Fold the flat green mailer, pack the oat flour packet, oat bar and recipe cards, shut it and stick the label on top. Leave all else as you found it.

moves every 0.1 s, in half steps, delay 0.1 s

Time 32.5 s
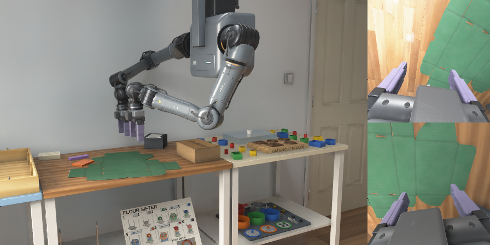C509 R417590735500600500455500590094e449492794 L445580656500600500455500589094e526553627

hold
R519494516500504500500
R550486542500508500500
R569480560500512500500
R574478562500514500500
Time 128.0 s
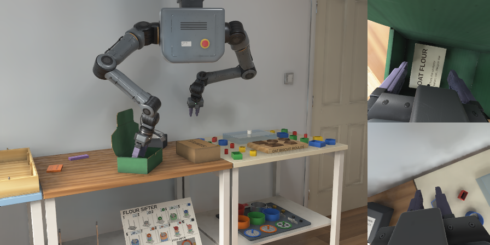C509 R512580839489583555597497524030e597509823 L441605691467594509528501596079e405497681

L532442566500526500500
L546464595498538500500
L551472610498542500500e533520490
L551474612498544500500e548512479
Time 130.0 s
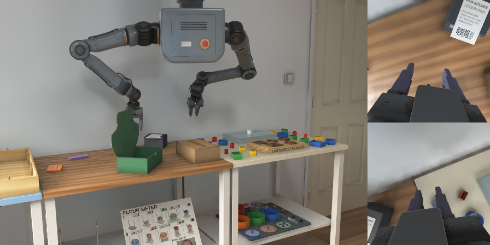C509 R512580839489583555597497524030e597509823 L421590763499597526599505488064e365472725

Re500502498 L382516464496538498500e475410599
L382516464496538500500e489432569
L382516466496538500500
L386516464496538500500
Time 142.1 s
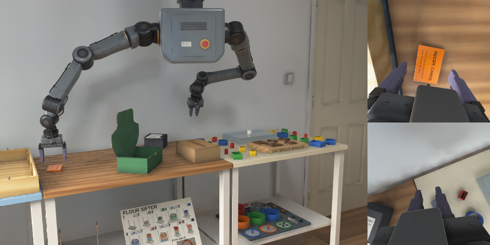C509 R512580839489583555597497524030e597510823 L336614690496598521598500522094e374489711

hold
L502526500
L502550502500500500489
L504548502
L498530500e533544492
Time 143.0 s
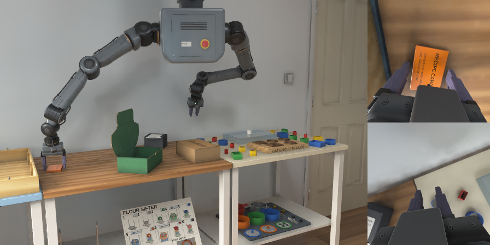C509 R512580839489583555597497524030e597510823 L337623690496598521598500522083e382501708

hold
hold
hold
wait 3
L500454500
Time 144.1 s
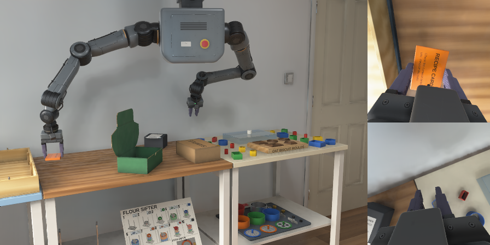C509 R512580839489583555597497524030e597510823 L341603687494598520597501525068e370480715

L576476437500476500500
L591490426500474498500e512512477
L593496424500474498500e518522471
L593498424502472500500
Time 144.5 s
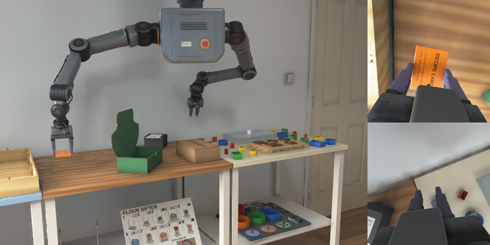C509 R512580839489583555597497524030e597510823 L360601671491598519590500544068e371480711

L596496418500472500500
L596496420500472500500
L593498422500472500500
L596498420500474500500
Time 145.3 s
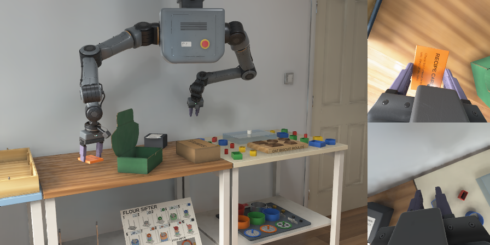C509 R512580839489583555597497524030e597510823 L401599639484598514565500576068e393489686

L612500473500472500500
L612500500500472500500
L609500525500474500500
L595502554500474500500e508514503
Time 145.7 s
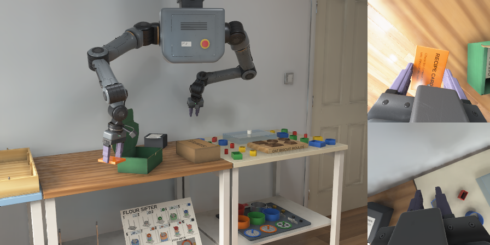C509 R512580839489583555597497524030e597509823 L428599640481598509545500589068e402491680

L577500577500472500500e491514513
L545500599500472500500e474508524
L523500612500476500500e462504534
L512500619502484500500e462504536
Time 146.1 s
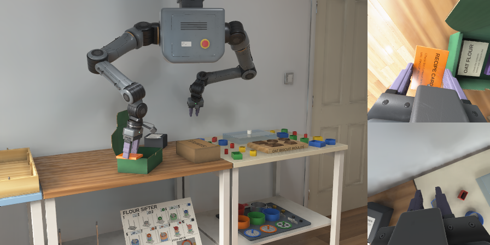C509 R512580839489583555597497524030e597509823 L437599659480598505529501596068e397493685

L510502623502492498500
L510500623
L508500615500500500500
L505500569
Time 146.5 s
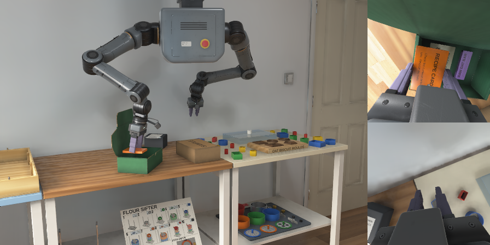C509 R512580839489583555597497524030e597509823 L439599686480598505525500597068e390495692

L501500522
hold
hold
L504548500
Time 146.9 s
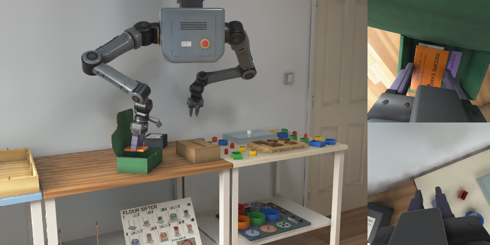C509 R512580839489583555597497524030e597509823 L439599689480598505525500597068e390495693

L506590500
L506584504e524542508
L502554500500498500512e515530509
L498526500e508512505
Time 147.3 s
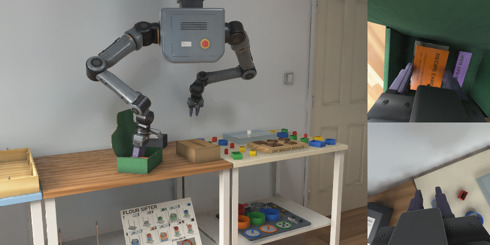C509 R512580839489583555597497524030e597509823 L440616689479598505525500597068e395503694

hold
L500500500
hold
hold
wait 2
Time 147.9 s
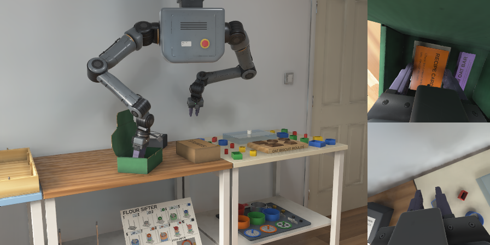C509 R512580839489583555597497524030e597509823 L440617689480598505524500597068e395503694

hold
hold
L500494500
L500464500
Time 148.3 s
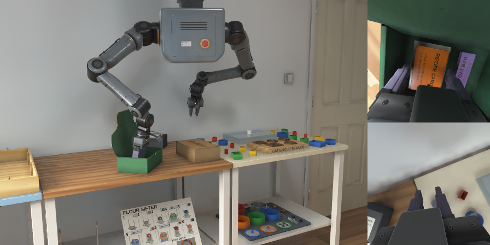C509 R512580839489583555597497524030e597509823 L440616689480598505524500597080e395503694

L500432500
L500420498
L498424500
L500452500
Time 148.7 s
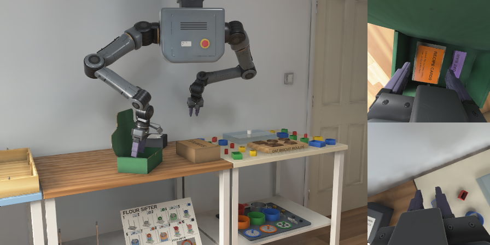C509 R512580839489583555597497524030e597509823 L440602689480598505524500597080e391496693

hold
hold
hold
R500498500 L498498502
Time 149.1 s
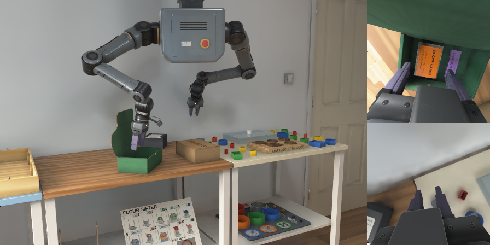C509 R512580839489583555597497524030e597509823 L440598689480598505524500597080e390495692

R500490500e500494498 L500490502e498494504
R500474500e500476498 L500474500e498478504
R500458500e500466496 L500460500e498462502
R500452500e501466492 L500454498e498456500
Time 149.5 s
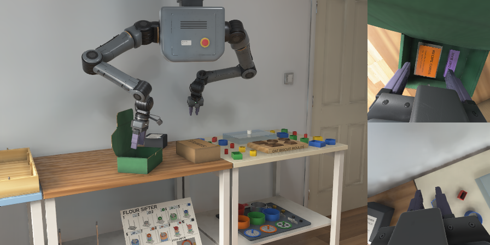C509 R513576839489583555597497524030e597505822 L440594689480598505524500597080e390490693

R500456500e500466494 L500456498e500456500
R500466500e500454506 L500464500e500460500
R500482500e497462510 L500482502e502476500
L500496500
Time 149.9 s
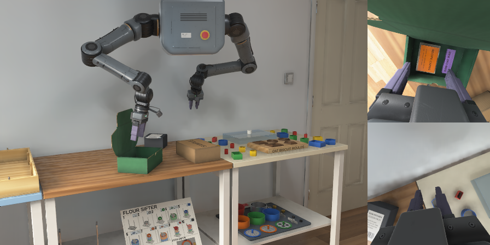C509 R512567839489583555597497524030e597496823 L440585689480598505524500597080e390482693

hold
hold
hold
hold
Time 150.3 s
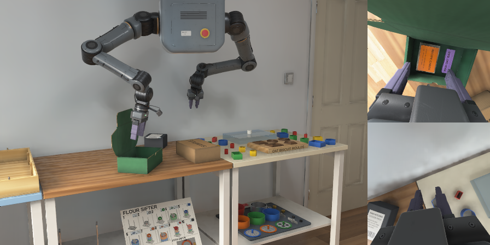C509 R512567839489583555597497524030e597496823 L440585689480598505524500597080e390482693

B499500503
B497500508
B495500515
B492500523
L500500500 B490501530
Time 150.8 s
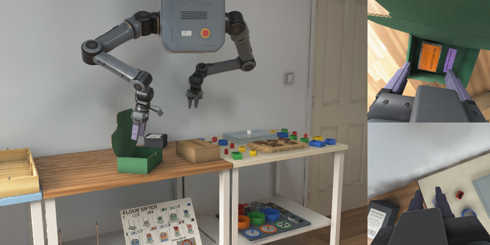C509 R509567837486583554596497529030e593496824 L443585684479598504520500598080e393482685

B488501536
B486500543
B483500549
B481500555
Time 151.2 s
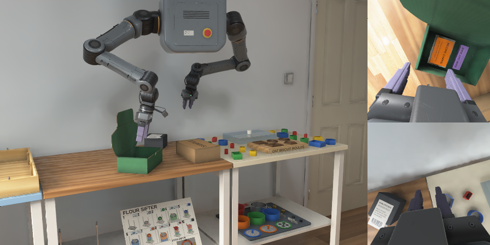C509 R497567830479583552591497541030e583496828 L452585670479598502507500600080e402482665

B480500560
B479500565
B477500569
B476500572
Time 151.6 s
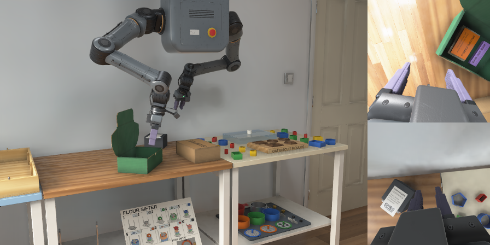C509 R484567818471583548583497556030e566496832 L467585653479598498490500600080e421482636

B474499576
B474499578
B473499580
B473500582
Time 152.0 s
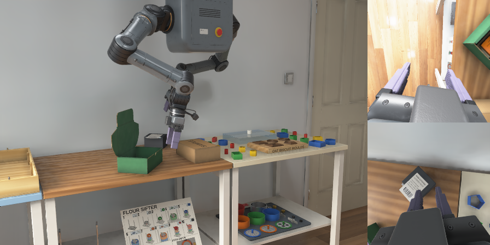C509 R469567799461583539568497574030e546496832 L491585634480598493467500594080e452482607

B473500582
B473499582
B472499581
B473500580
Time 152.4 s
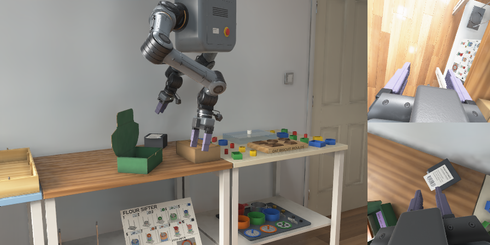C509 R458567773451583527544497590030e525496826 L526585621483598488442500581080e490482585

B474500578
B475499575
B476499572
B477500569
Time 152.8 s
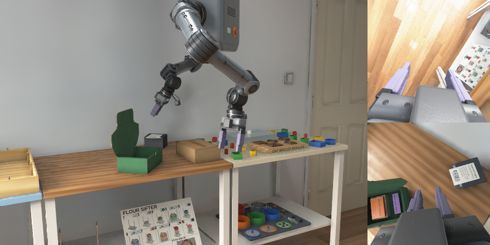C509 R455567752447583516525497597030e507496817 L553585617486598485426500568080e530482574

B479500564
B480500559
B482500553
B484500548
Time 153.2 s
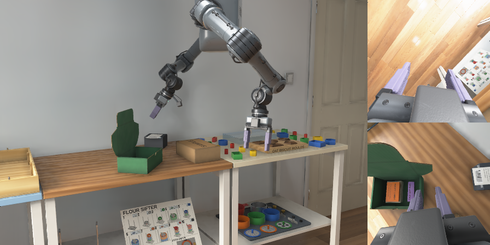C509 R456567732444583505505497600030e495496806 L578585619489598482415500552080e563482572

B486500542
B488501535
B491501528
B493500522
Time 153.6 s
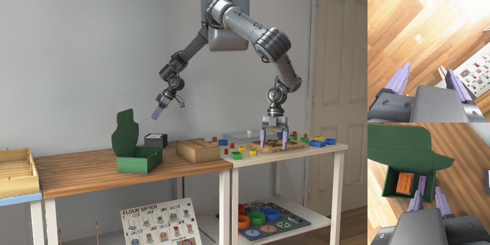C509 R459567718444583498492497600030e489496799 L595585622492598481408500540080e582482574

B495500515
B498500507
hold
hold
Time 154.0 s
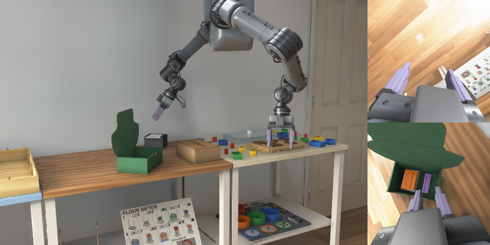C509 R460567716444583496489497599030e487496797 L598585624492598480407500538080e587482575

hold
hold
hold
E498500
E486500
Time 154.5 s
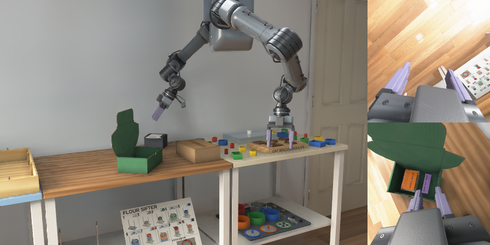C509 R460567716444583496489497599030e487496797 L598585624492598481407500538080e587482575

E463500
E434500
E405500
E379500
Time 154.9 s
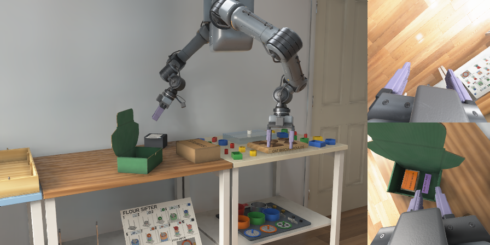C509 R460567716444583496489497599030e487496797 L598585624492598481407500538080e587482575

E358500
E344500
E336500
E335500
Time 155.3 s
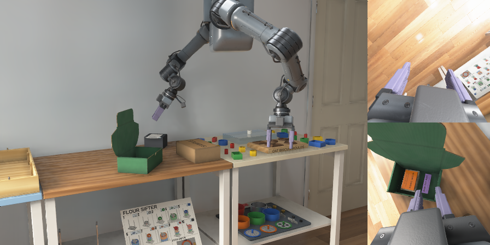C509 R460567716444583496489497599030e487496797 L598585624492598481407500538080e587482575

E342500
E356500
E376500
E402500
